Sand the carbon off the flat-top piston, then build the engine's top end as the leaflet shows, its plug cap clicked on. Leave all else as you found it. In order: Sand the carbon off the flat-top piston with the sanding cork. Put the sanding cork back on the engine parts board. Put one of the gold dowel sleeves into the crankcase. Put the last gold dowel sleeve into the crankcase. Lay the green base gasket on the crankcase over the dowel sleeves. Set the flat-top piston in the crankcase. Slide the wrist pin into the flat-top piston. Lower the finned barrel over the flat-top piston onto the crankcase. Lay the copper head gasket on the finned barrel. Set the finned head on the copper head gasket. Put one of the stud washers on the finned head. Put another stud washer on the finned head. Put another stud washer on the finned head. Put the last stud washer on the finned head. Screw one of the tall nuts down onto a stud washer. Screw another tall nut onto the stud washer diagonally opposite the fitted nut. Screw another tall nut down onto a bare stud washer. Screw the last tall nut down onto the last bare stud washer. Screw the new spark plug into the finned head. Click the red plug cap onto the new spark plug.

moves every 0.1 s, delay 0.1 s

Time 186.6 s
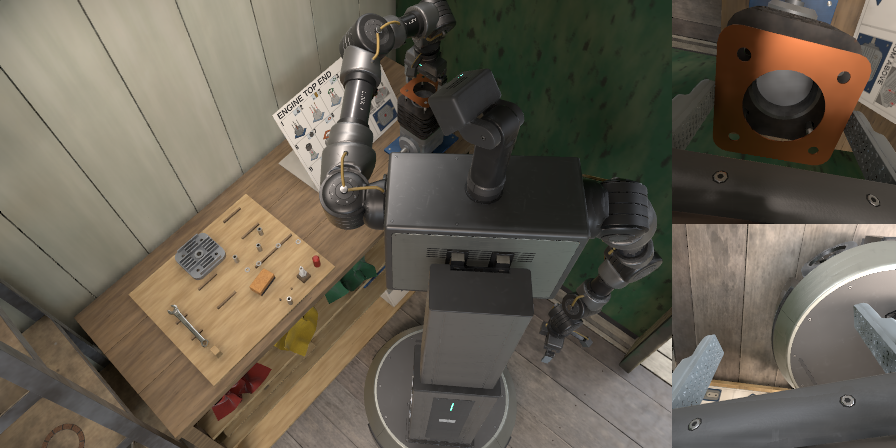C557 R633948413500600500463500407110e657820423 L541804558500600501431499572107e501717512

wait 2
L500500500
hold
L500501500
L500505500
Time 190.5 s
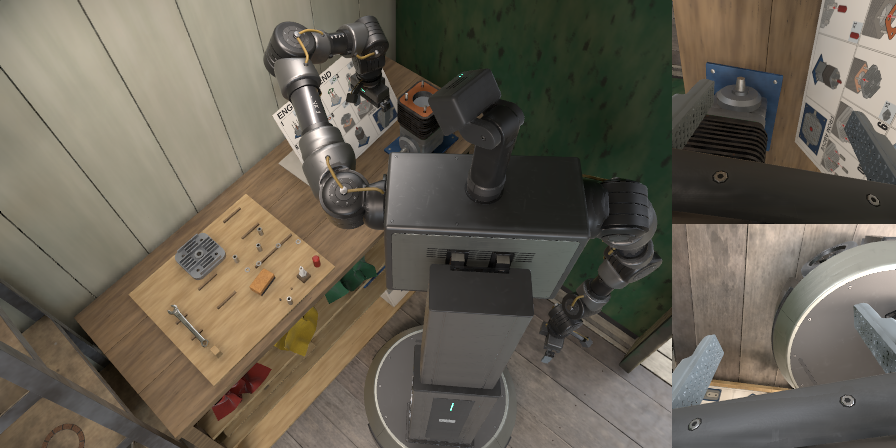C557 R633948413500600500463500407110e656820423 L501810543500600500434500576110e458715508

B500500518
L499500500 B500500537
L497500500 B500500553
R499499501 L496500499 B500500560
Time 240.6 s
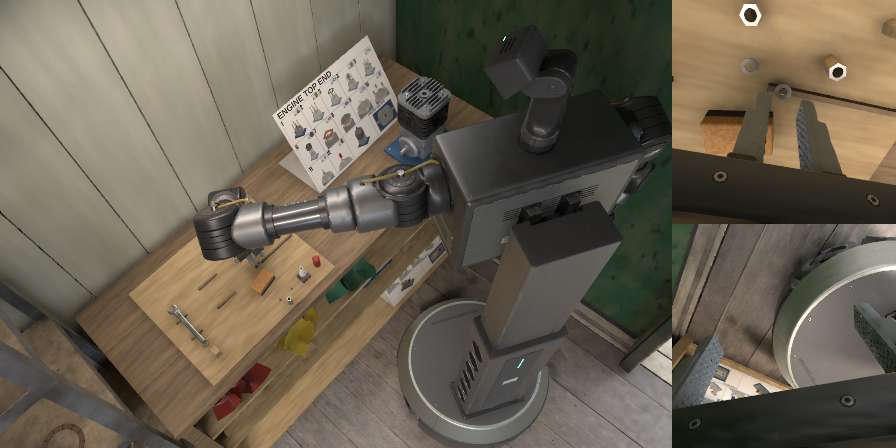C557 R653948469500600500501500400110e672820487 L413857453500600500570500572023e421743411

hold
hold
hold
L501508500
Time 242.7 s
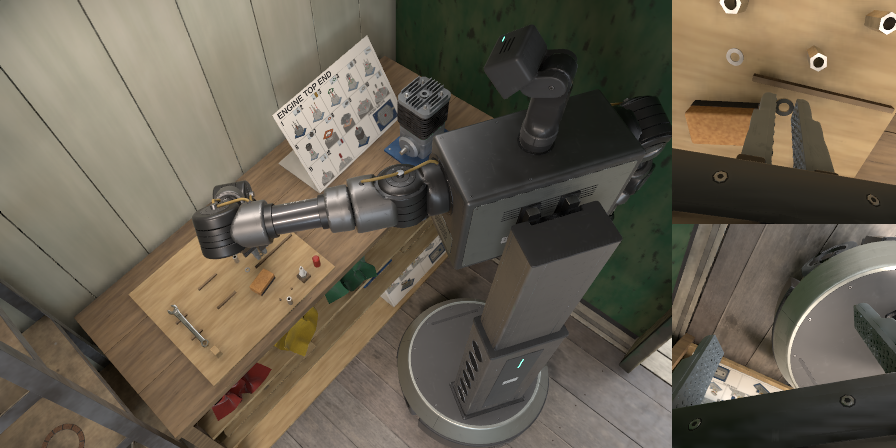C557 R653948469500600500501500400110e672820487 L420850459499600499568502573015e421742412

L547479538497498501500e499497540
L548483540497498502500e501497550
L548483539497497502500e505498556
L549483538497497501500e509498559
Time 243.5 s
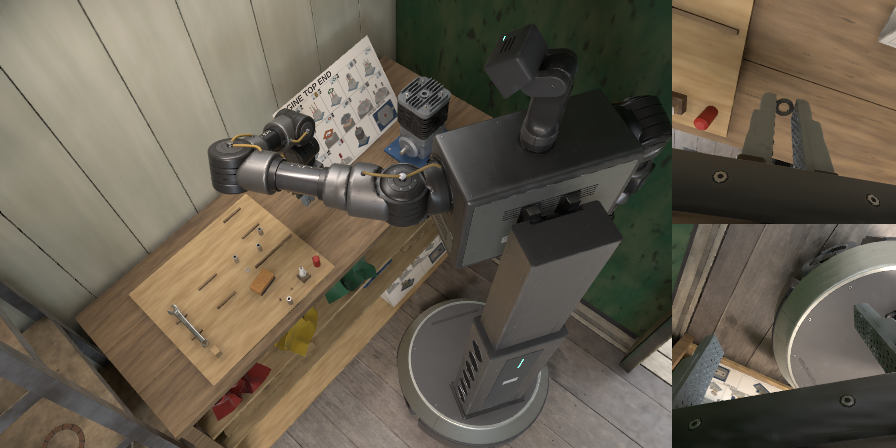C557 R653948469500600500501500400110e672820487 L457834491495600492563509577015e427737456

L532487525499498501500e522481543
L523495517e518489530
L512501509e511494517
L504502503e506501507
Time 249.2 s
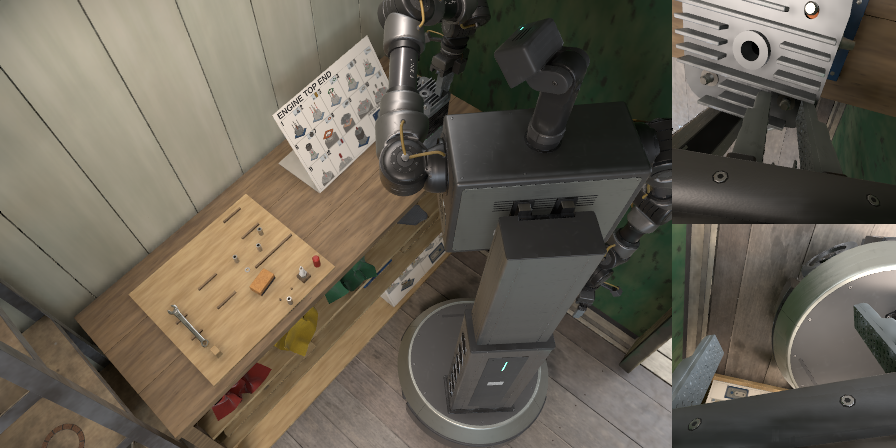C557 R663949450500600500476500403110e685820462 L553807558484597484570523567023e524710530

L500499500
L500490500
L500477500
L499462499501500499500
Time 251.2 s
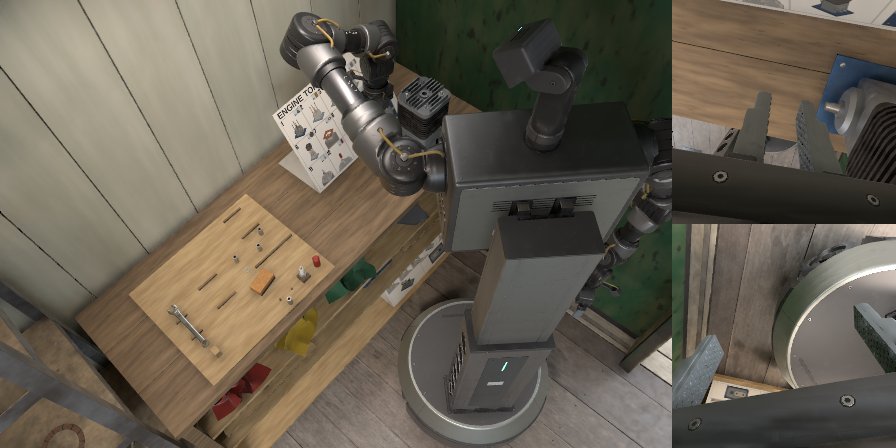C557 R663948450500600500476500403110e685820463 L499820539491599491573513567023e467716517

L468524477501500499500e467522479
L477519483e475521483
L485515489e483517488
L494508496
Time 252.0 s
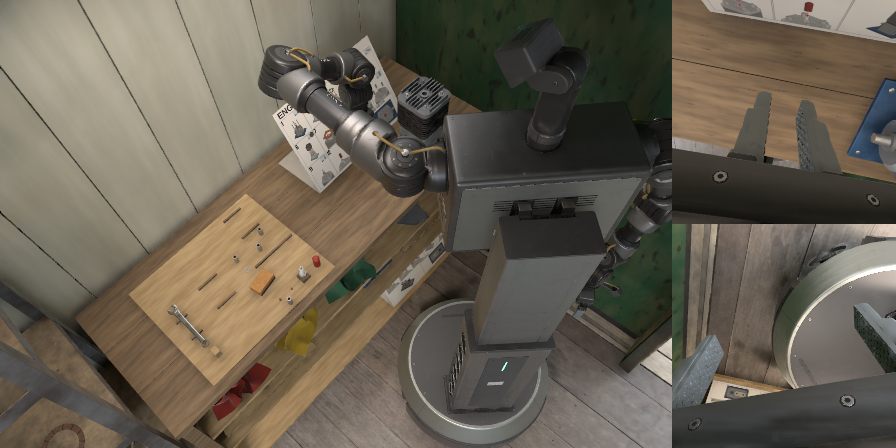C557 R663949450500600500476500403110e685820462 L487831530492599492574512567023e451728507

B500500504
B500500517
B500500535
L498500499 B500500552
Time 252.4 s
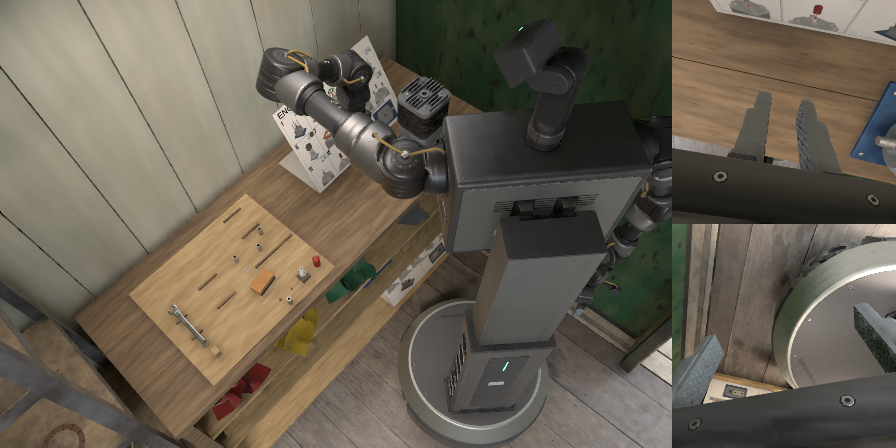C557 R662949454500600500480500402110e683820467 L483831525492599491570512570023e448728500

R499499501 L497500498 B500500562
B500500566
B500500563
B500500554
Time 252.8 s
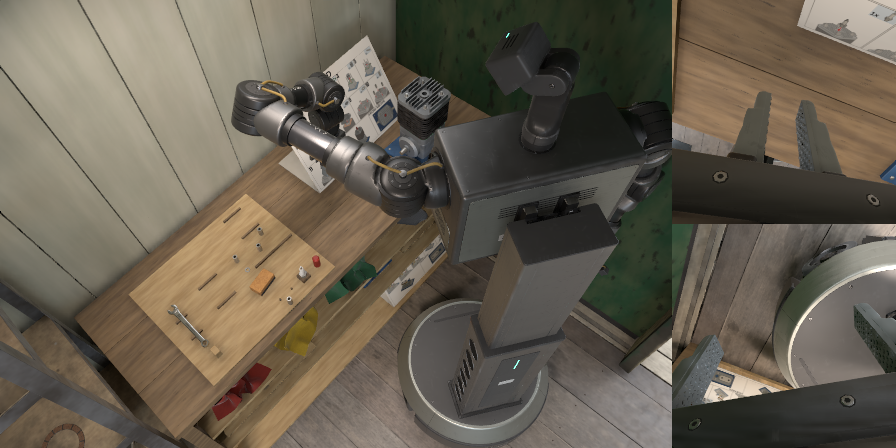C557 R654948468500600500499500400110e673820485 L464831504494599490556511582023e435728473

B500500538
B500500521
L501500501
R501501499 L502500502
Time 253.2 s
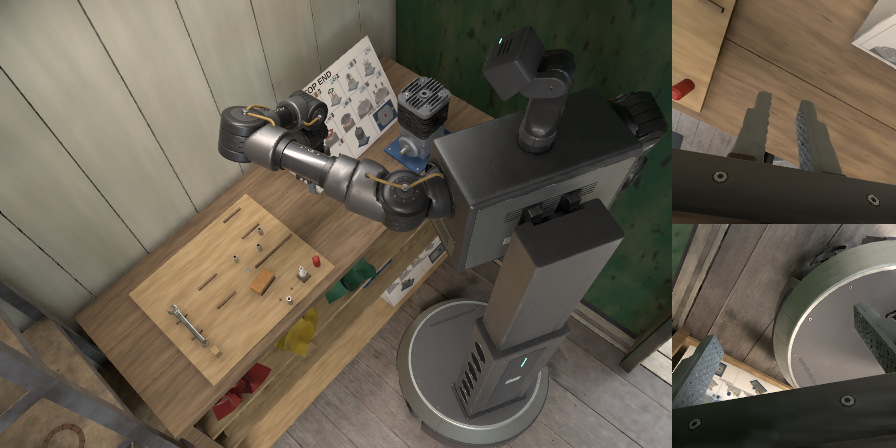C557 R650948473500600500506500400110e668820492 L458831495495599490550511586023e432728462

hold
hold
hold
L499499499
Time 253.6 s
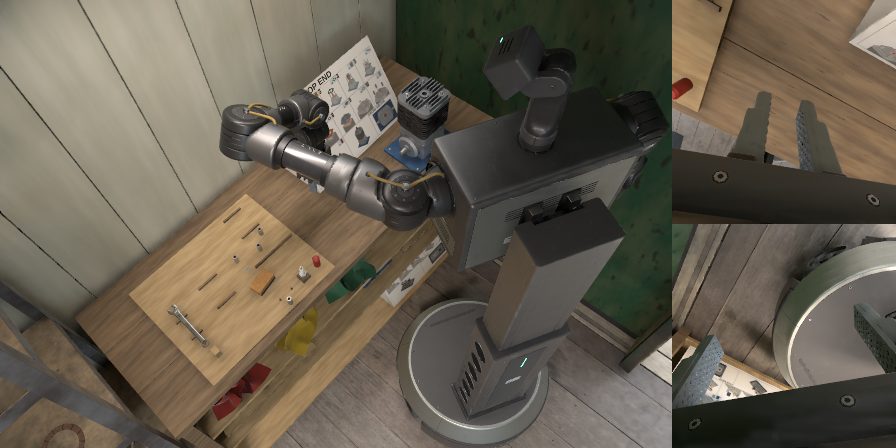C557 R651949473500600500506500400110e668820491 L459831496495599490550512586023e432728463

L497492499
L492486498
L479493492501500499500
L465507485502500499500
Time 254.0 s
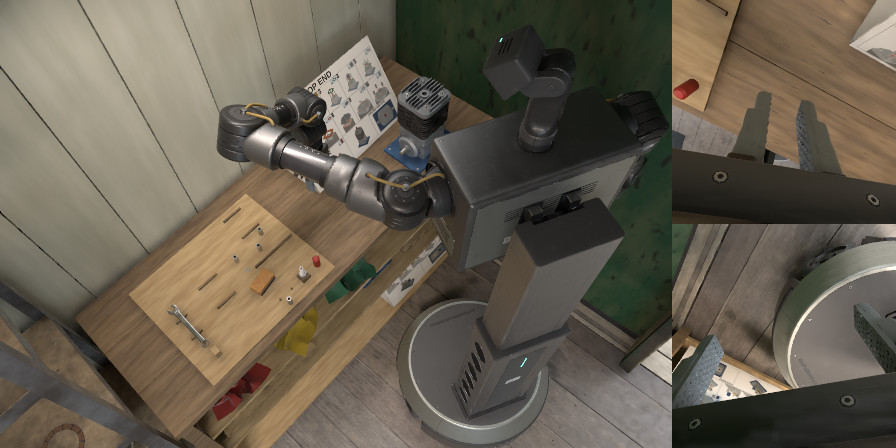C557 R651949473500600500506500400110e668820491 L456828495495599490550511586023e430726459

L455520479502501499500e480519459
L453527476502501499500e482523458
L454529474502501499500e484526457
L457526474502500499500
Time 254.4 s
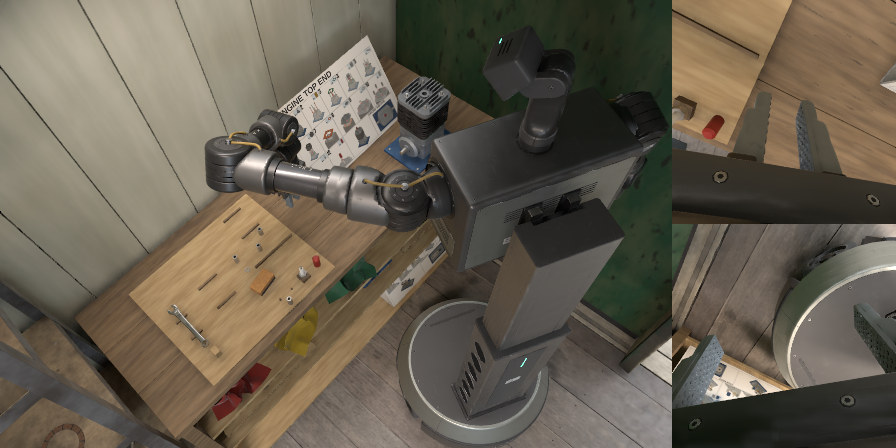C557 R650949473500600500506500400110e668820492 L437837485497600493551508586023e423735442

L457524470502500499500
L457521467503501499500
L458518464503501499500
L459515462
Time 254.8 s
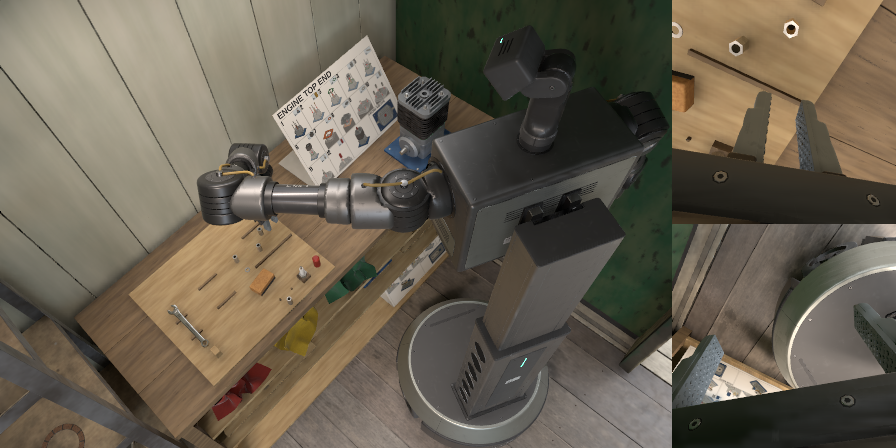C557 R651949473500600500506500400110e668820492 L420846471499600496552504585023e421740425

L462512459502500499500
L465511458502501499500
L473514463502501500500
L482519472
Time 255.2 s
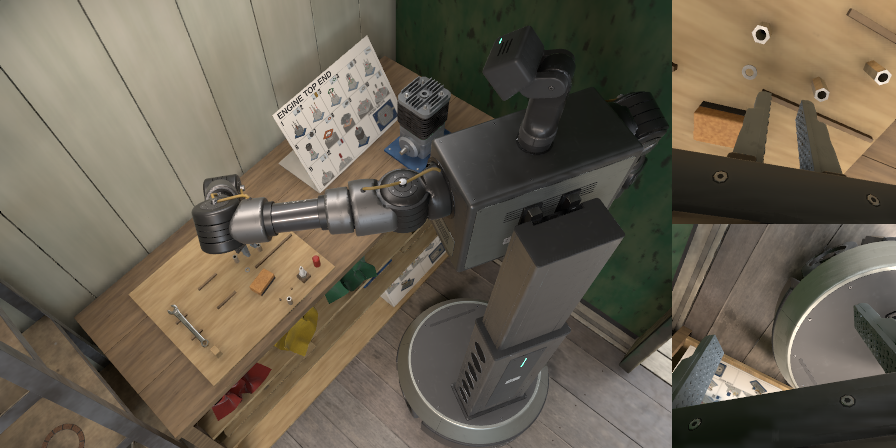C557 R651949473500600500506500400110e668820492 L407852454500600499553501585023e421742411

L490520484501500500500
L496517494
L500510500
L501504500
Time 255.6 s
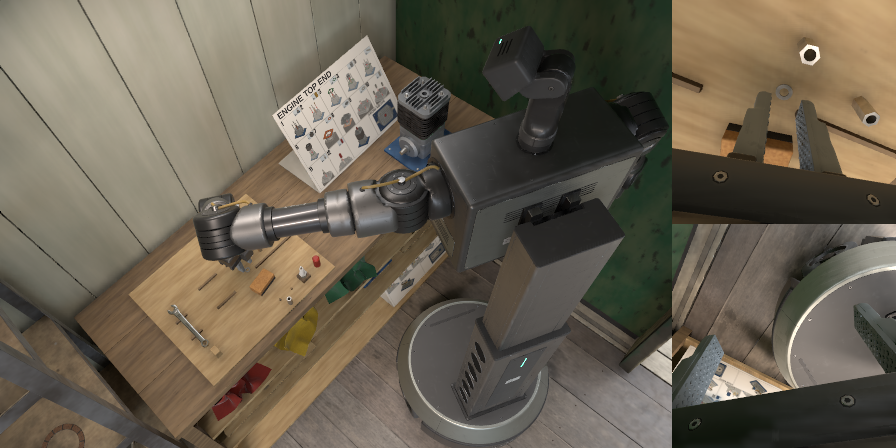C557 R651949473500600500506500400110e668820492 L404859449500600500553500585023e421744410

hold
hold
hold
L499508500
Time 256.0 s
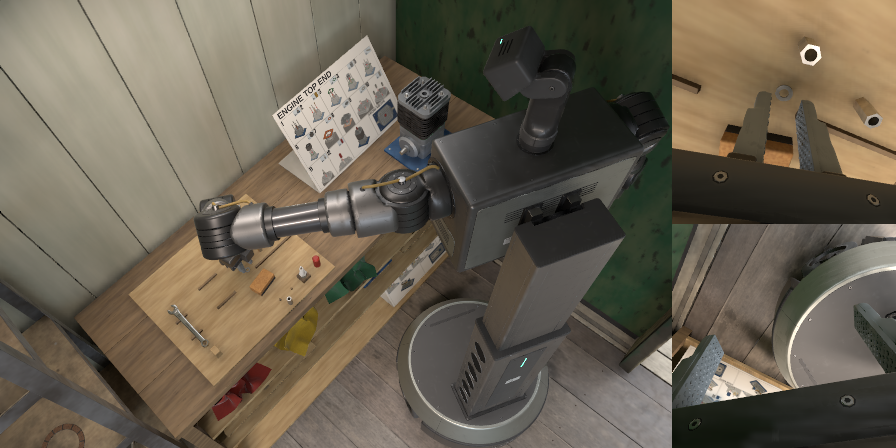C557 R651949473500600500506500400110e668820492 L404859449500600500553500585023e421744410

L499515500e501510506
L500517500
L500512499
L500506500
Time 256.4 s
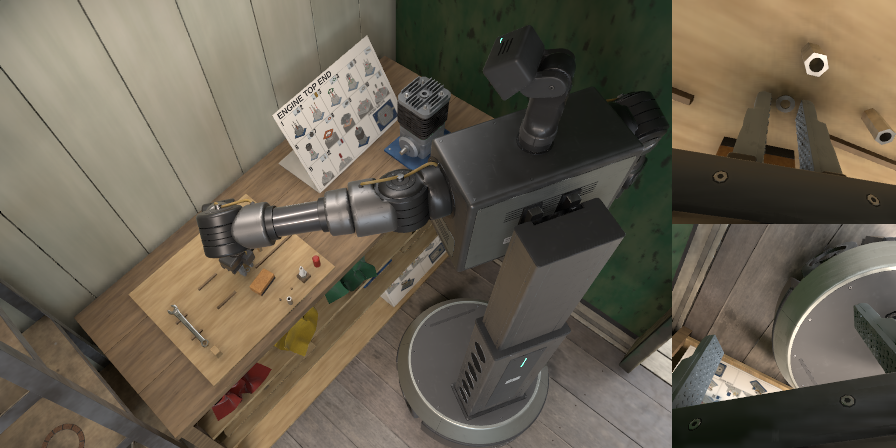C557 R651949473500600500506500400110e668820492 L404865449500600499553500585023e421748413

hold
hold
L500501500500500500488
hold
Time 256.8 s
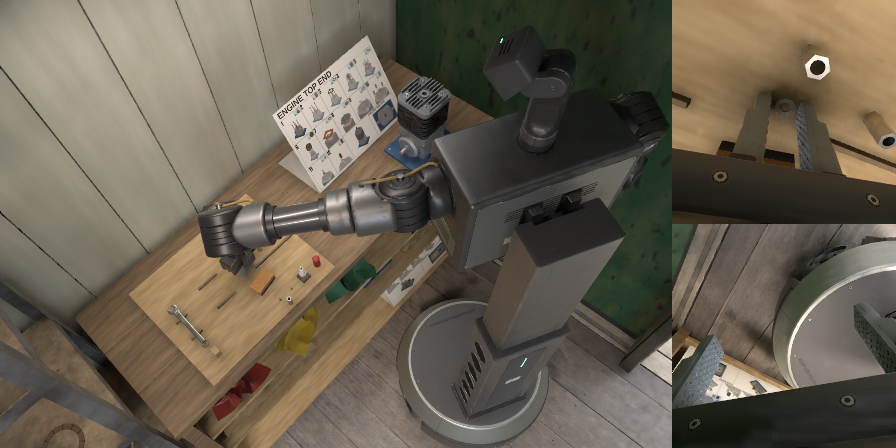C557 R651949473500600500506500400110e668820492 L404865449500600500553500585023e421748413

hold
hold
L500495500
L501484501
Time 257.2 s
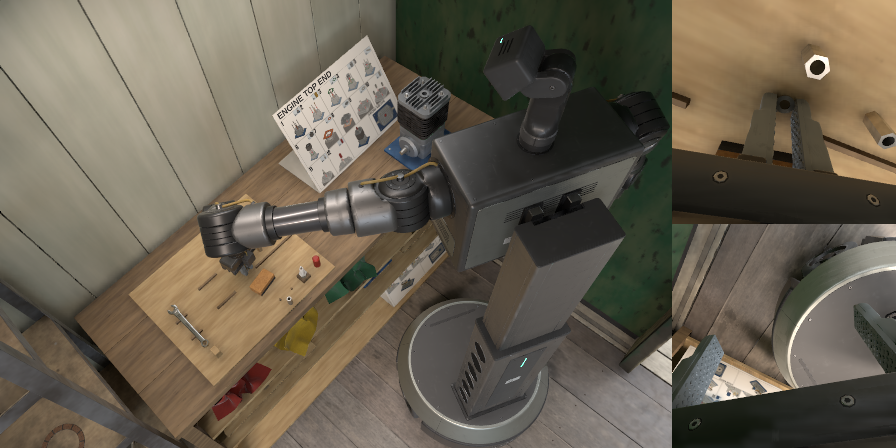C557 R651949473500600500506500400110e668820492 L404865449500600500553500585014e421747413

L508472508
L519464518499500501500
L531464530498500501500
L539471539497500501500
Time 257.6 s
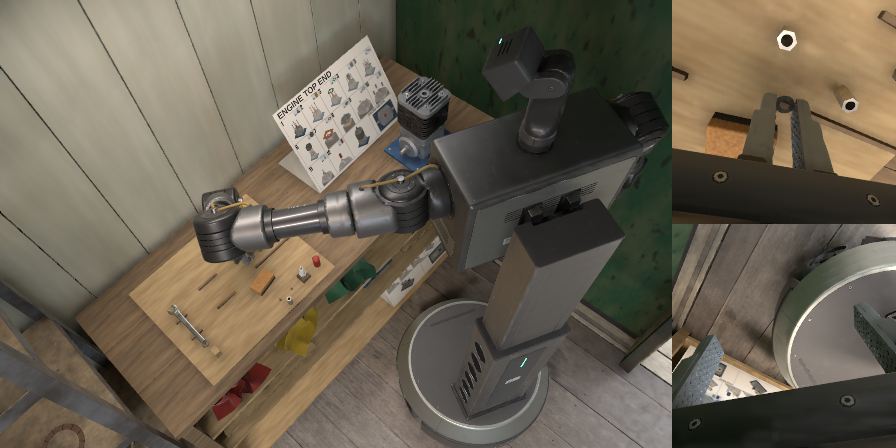C557 R651949473500600500506500400110e668820492 L411852456499600499553501585014e421743410

L543479543497500501500
L545483545497500501500
L545483545497500501500e505497552
L546482544497500501500e508494556
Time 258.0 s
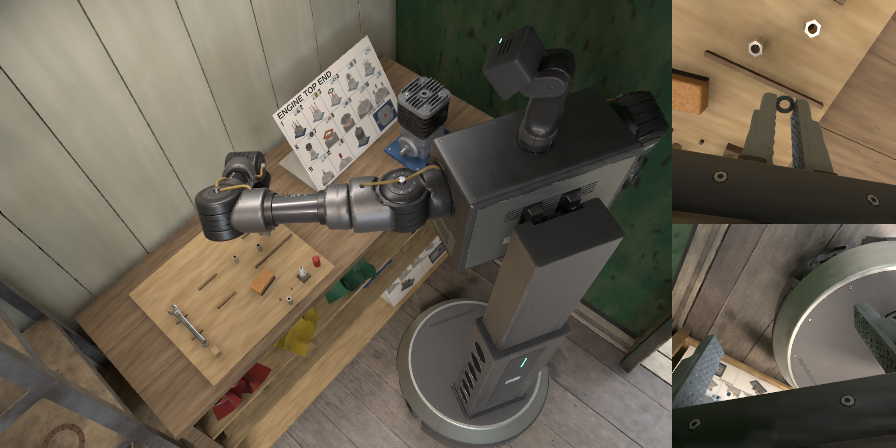C557 R651949473500600500506500400110e668820491 L428844474497600495553506585014e421742427

L546480544498500502500e511492555
L545479543498500502500e515492555
L542478541498500501500e518486555
L538481537498500500500e521482550
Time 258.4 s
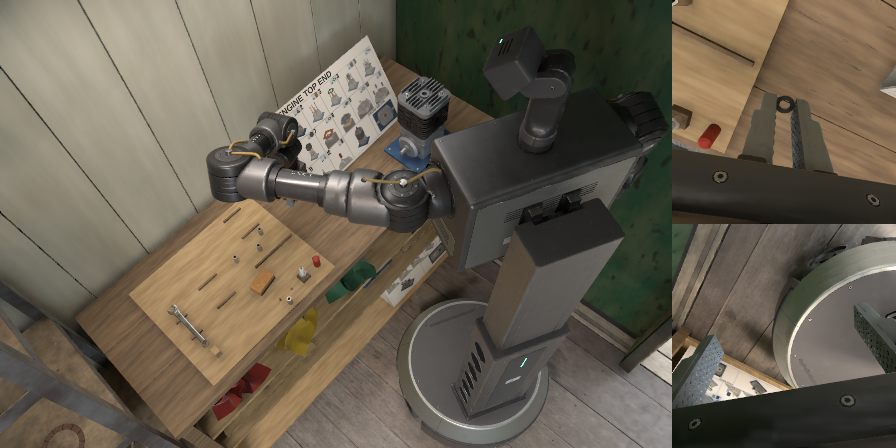C557 R651949473500600500506500400110e668820492 L445835493495600492552509585014e426738450

L530487529498500500500e520483542
L521495520e515489529
L512500512e510496517
L504501505500500500500e504499507
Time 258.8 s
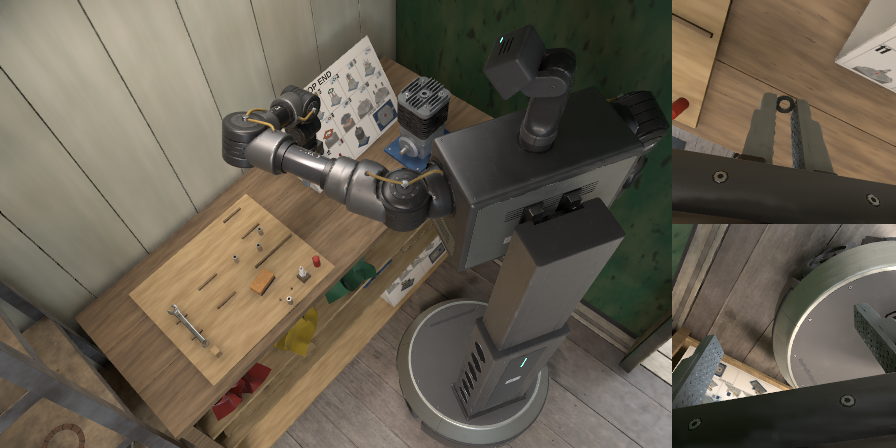C557 R651949473500600500506500400110e668820491 L455832502494599490552511584014e432733464

hold
hold
L500500499
B500500499
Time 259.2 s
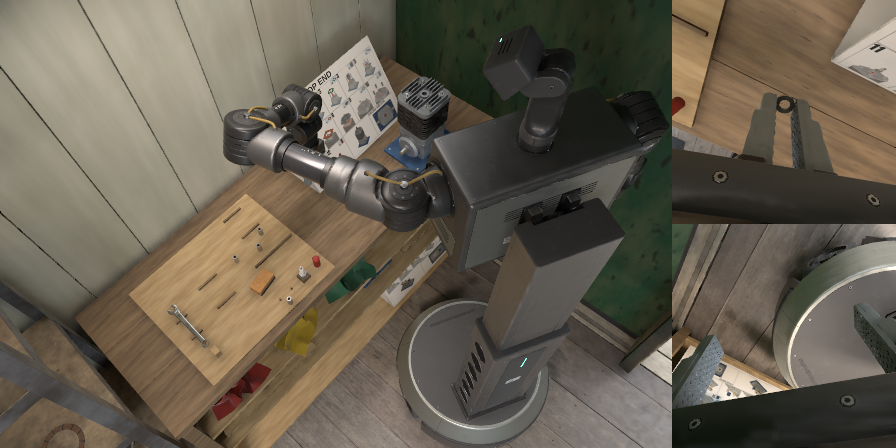C557 R651949473500600500506500400110e668820491 L454832503494599490552511584014e432733464

B500500490
B500500473
L501500501 B500500455
L503500502 B500500442
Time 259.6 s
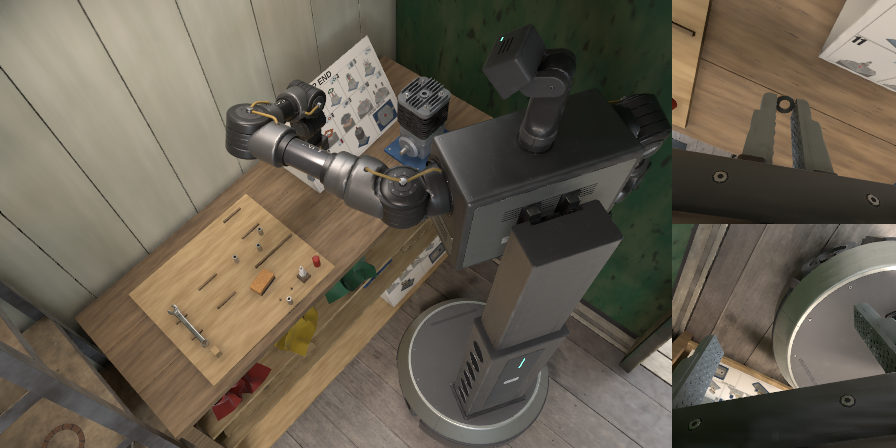C557 R654948468500600500499500400110e672820485 L460832511494599491558511581014e435733474

R502501500 B500500438
B500500442
R500500499 B500500452
B500500468
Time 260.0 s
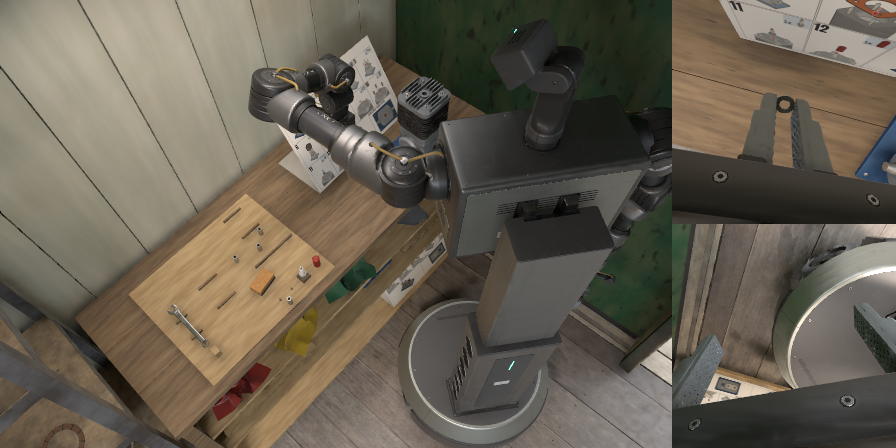C557 R661949455500600500482500402110e682820469 L478832531492599492571512570014e447733499

L498500499 B500500487
R499499501 L497500499
hold
hold
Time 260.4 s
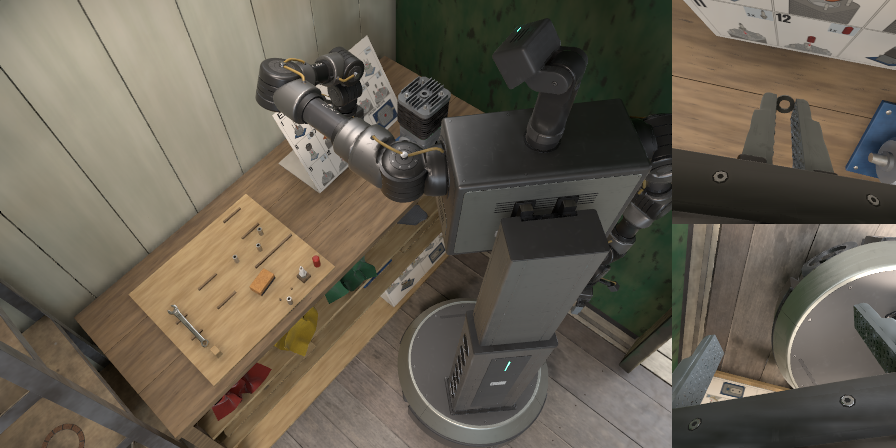C557 R661949454500600500480500402110e683820467 L480832533492599492572511568014e448733501

hold
hold
L502490501
L504480504
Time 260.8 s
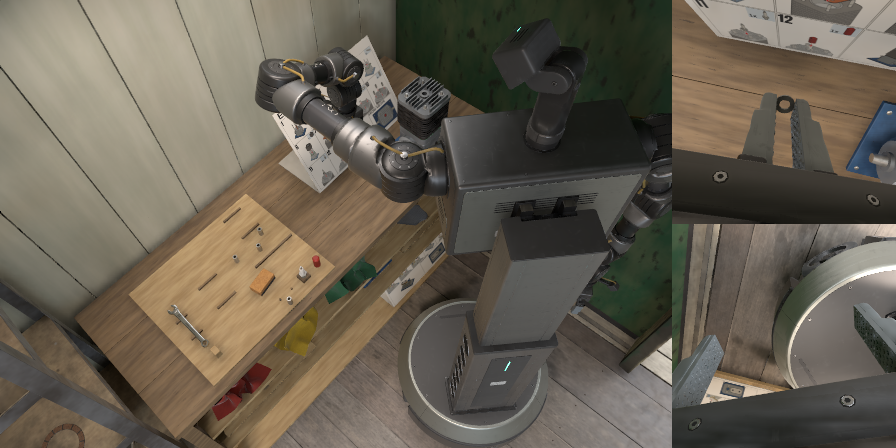C557 R662949454500600500480500402110e683820467 L480831533492599492572511568014e448733501

L513470513499500501500e515474512
L523465522e530467522
L534466530498500502500e542465528
L540470533498500502500e547472528
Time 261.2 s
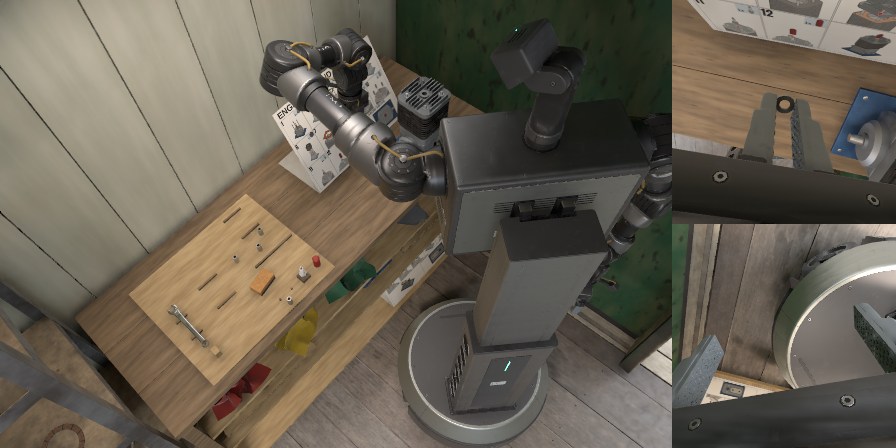C557 R661949454500600500480500402110e682820467 L488818541491599491572513568014e458721509

L545473535498500502500e551481528
L545476533499500502500e556480525
L547477531499500502500e560480522
L547476529499500502500e560484518
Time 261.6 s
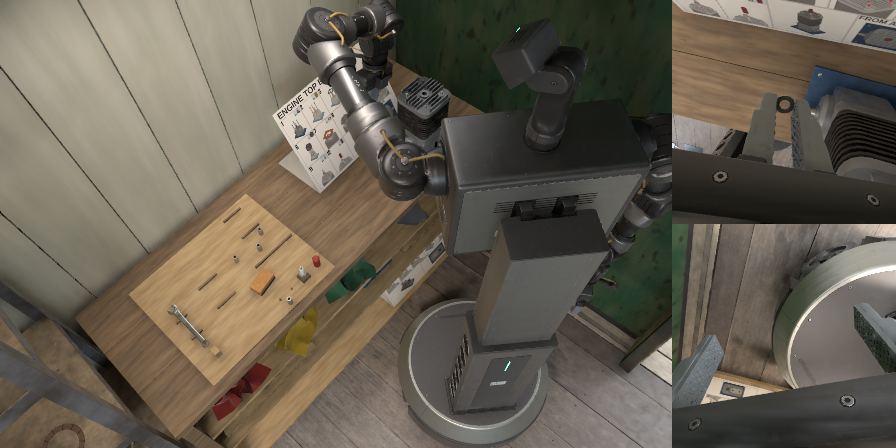C557 R661949454500600500480500402110e683820467 L506807556488599488572517568014e480712520

L550476526499500502500e563486514
L551476524499500502500e566486509
L552477522499500501500e570491507
L552480519499500501500e569498503
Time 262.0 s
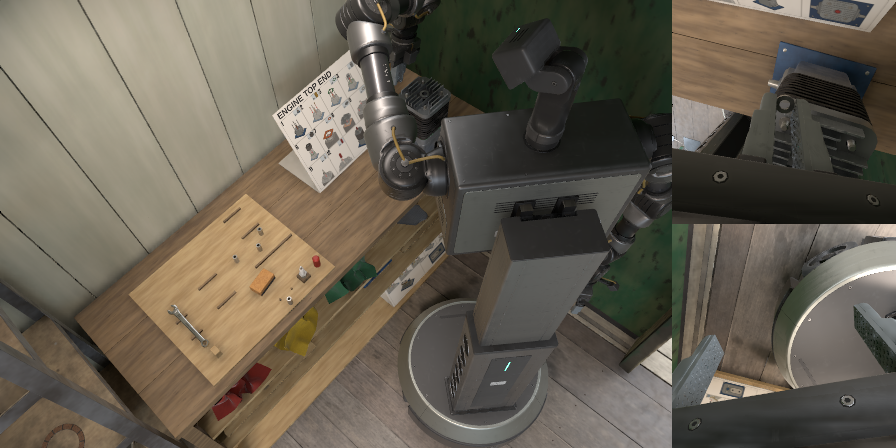C557 R662949454500600500480500402110e683820467 L526798567485598486571520567014e507707526

L547492514499500501500e563504500
L538505508499500501500e551511499
L522514504
L508516502
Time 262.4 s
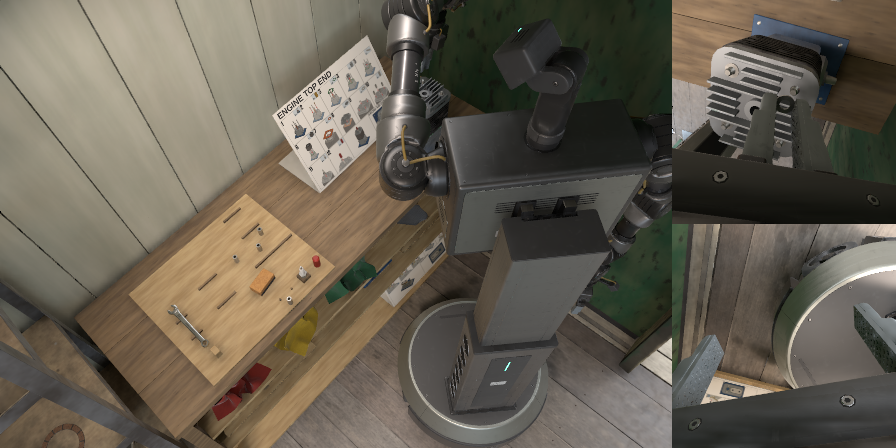C557 R662949454500600500480500402110e683820467 L542798572484597484571522567014e528711527

L500511501500500500500
hold
hold
hold
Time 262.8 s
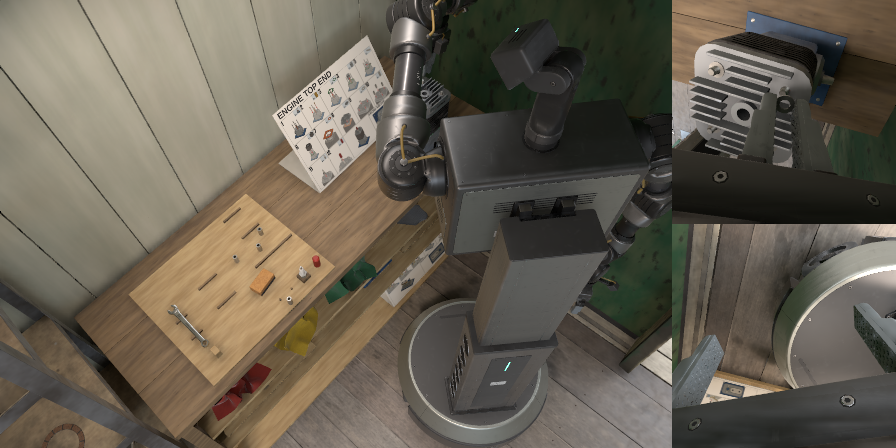C557 R661949454500600500480500402110e683820467 L542801572484597484571522567014e529713527

hold
hold
L497505497
L497511495
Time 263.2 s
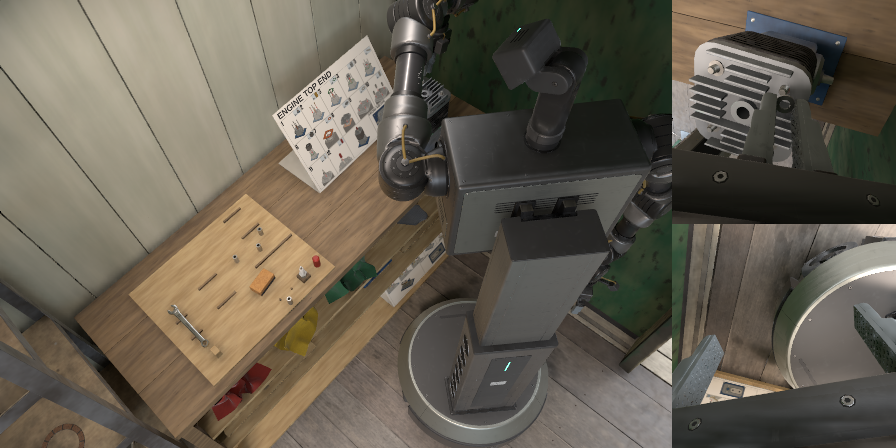C557 R662949454500600500480500402110e683820467 L542801572484597484571522567014e528713527

L498513495
L499511497
L499508499
L500506500
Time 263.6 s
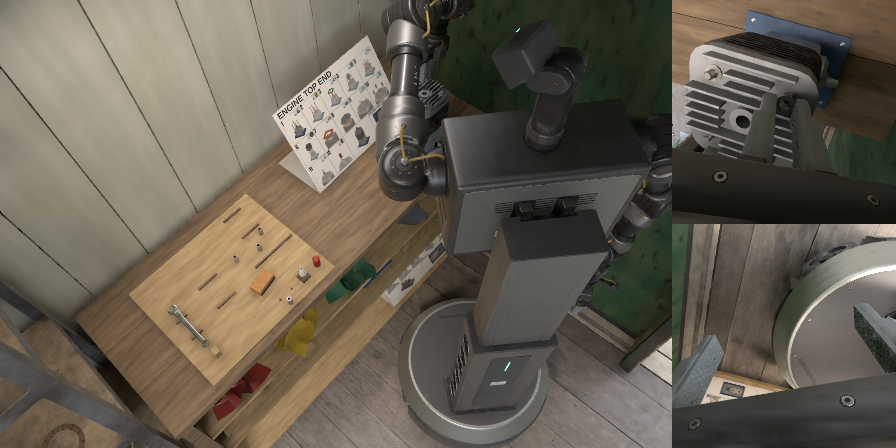C557 R662949454500600500480500402110e683820467 L541805570484597484571522567014e526715528

L500503500
hold
hold
L500500500500500500510
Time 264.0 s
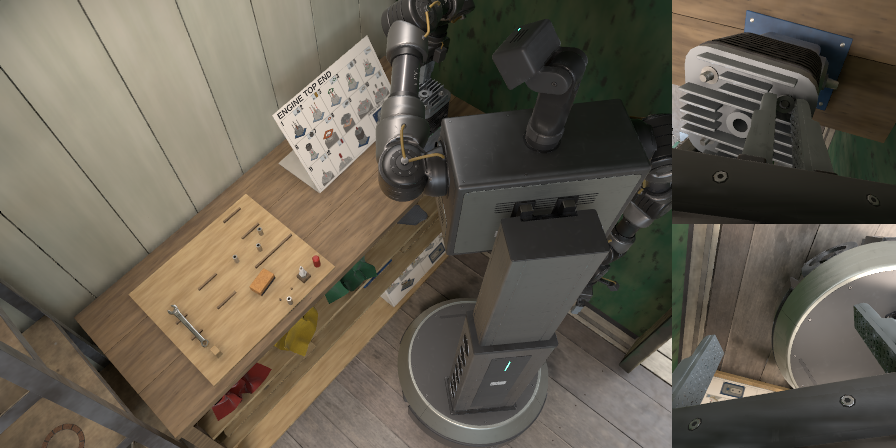C557 R662949454500600500480500402110e683820467 L541807570484597484571522567014e526716528

L500500500500500500509
hold
hold
L500494500500499500500
L499483500
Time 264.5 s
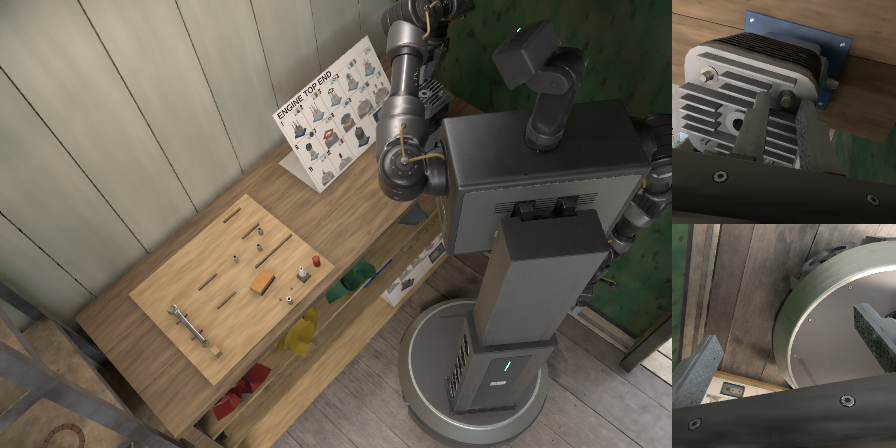C557 R662949454500600500480500402110e683820467 L541807570484597484571522567023e526716528

L498467500501497500500
L495453499502494500500
L488445497502491500500e489458488
L478443495502490500500e481454485
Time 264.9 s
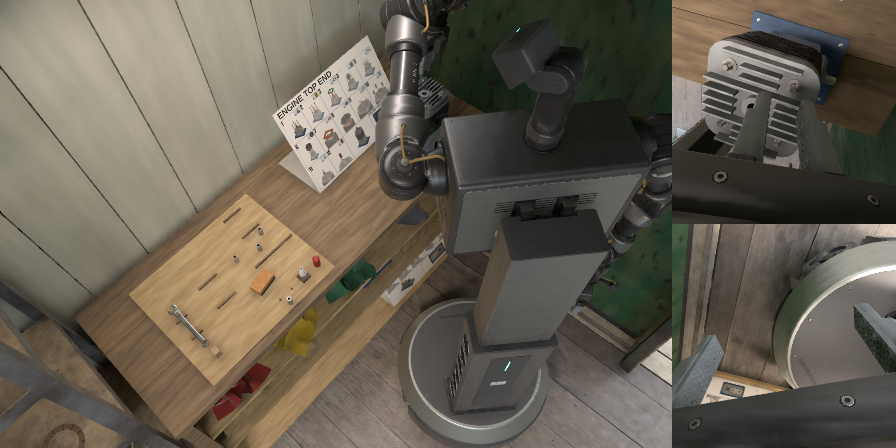C557 R662949454500600500480500402110e683820467 L540792570485598485566521572023e523703525

L464454492503489500500e465461486
L451469487503488500500
L441488483503487500500
L438503481503487500500
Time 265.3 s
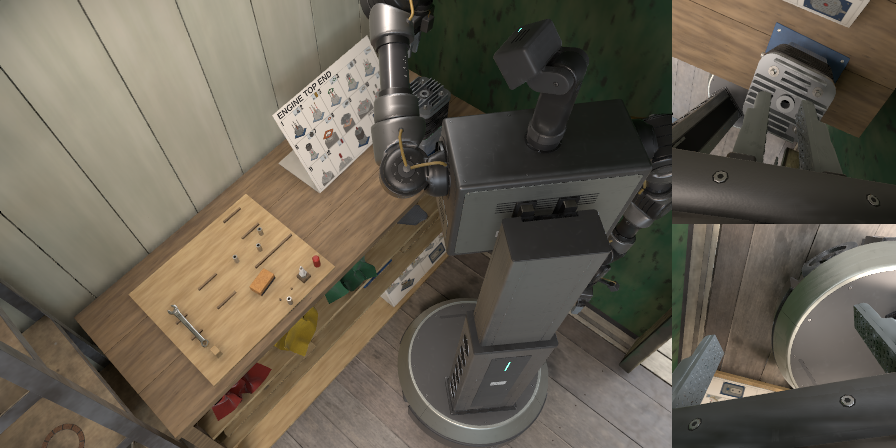C557 R662949454500600500480500402110e683820467 L525775565487598487554518582023e504691518

L440514478502487500500
L444520477502487500500e437506484
L447524475503486500500e441510482
L448527474503486500500e443513479
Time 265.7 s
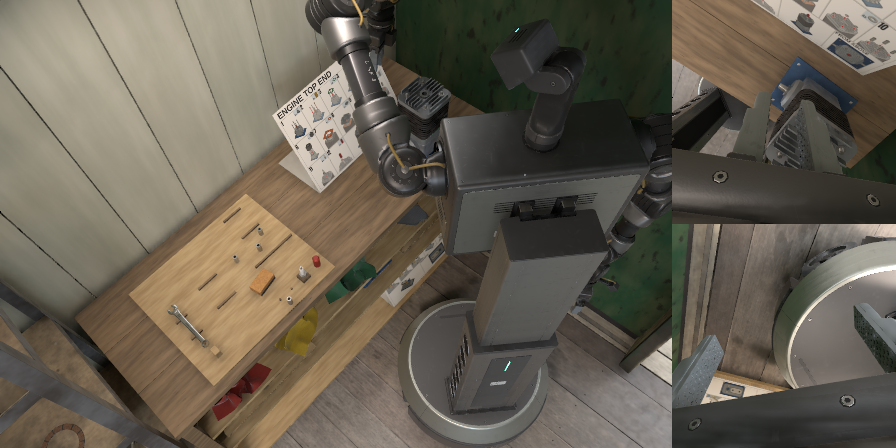C557 R662949454500600500480500402110e683820467 L501781556489599489538514592023e477693511

L449529473503486500500
L450531473503485500500
L451532472503485500500
L451533470503485500500
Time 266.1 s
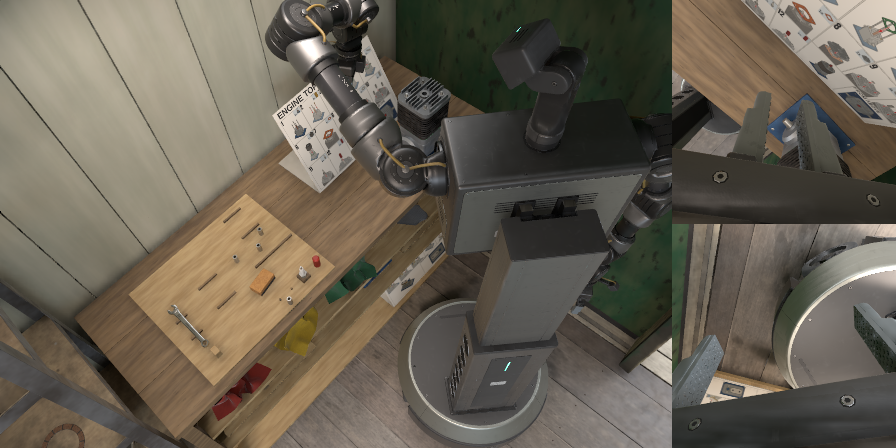C557 R662949454500600500480500402110e683820467 L480793544491599491517510598023e455701499

L454532470503486499500
L454533468502485499500
L455533467502485499500
L456533467502485500500e464533460
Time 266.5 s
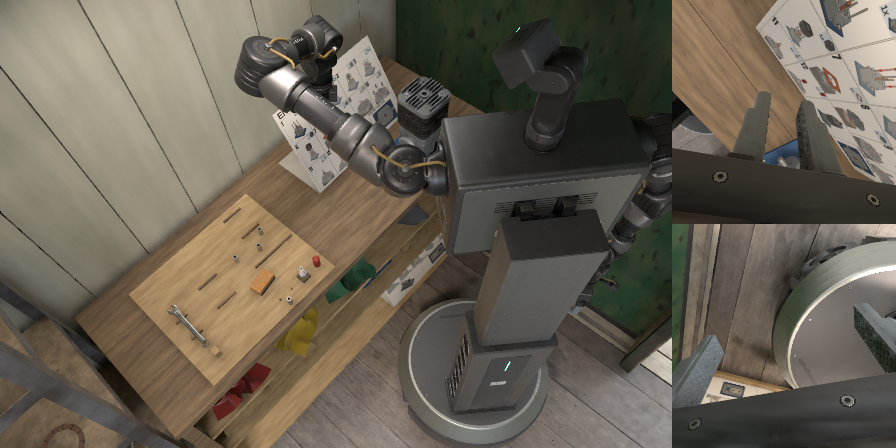C557 R662949454500600500480500402110e683820467 L464805532494600493499507600023e442709488

L456534466502485500500e465539455
L457534465502486499500e470536453
L457534464502486499500e475535452
L459533463502487499500e479533451
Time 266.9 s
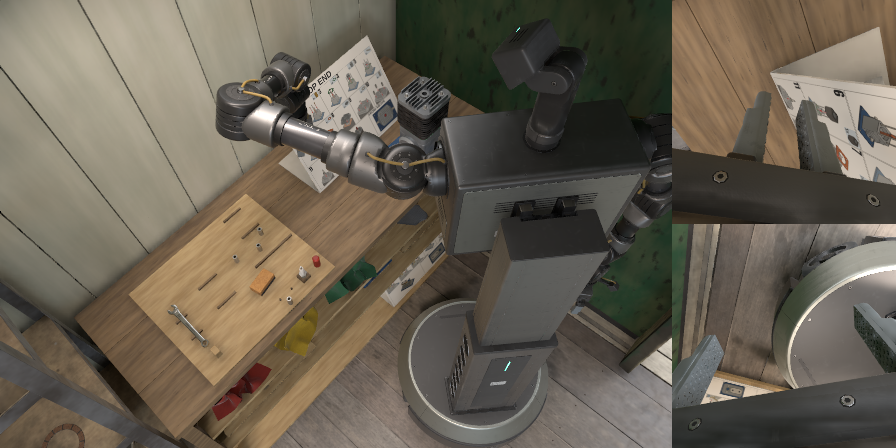C557 R661949454500600500480500402110e683820467 L444821516497600495476504597023e427727465

L459532461502487499500e484528451
L460532461502487499500e488522454
L462532461502488500500
L462533459502488500500
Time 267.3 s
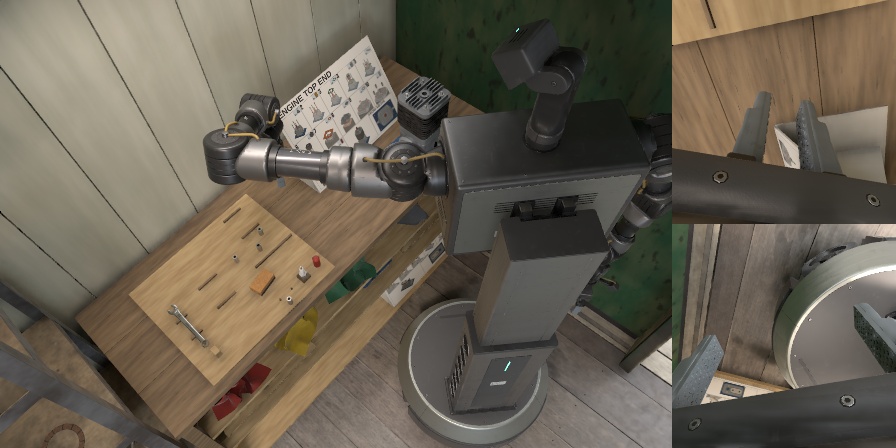C557 R661949454500600500480500402110e683820467 L428835499499600497458502591023e422737446

L465531460502489499500
L469529463501491499500
L477524472501493500500
L486519481501495500500
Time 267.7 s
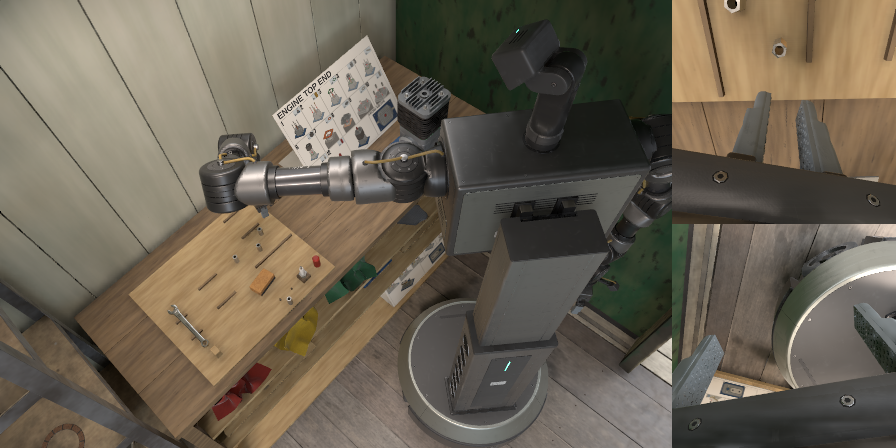C557 R661949454500600500480500402110e683820467 L415847483500600499446501584023e422740435

L493512490
L497505496500499500500
hold
hold
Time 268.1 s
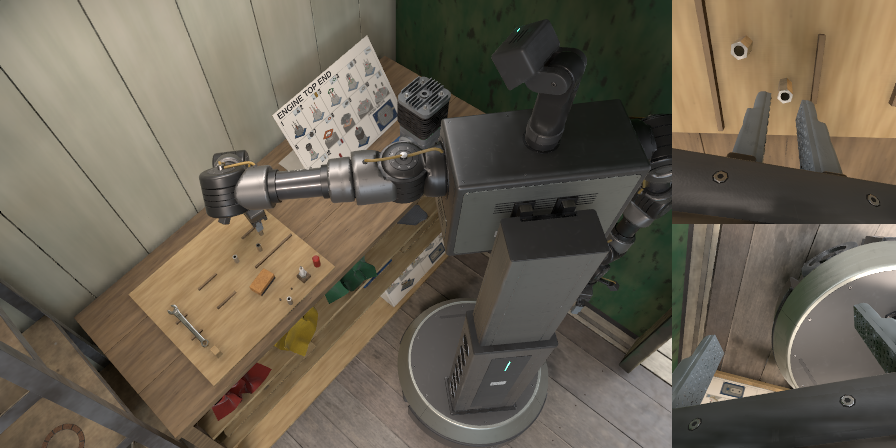C557 R662949454500600500480500402110e683820467 L412852479500600500443500582023e422741434

hold
hold
L501500500
hold
L501500500
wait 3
L500506501500503500503
L500513502500505500500
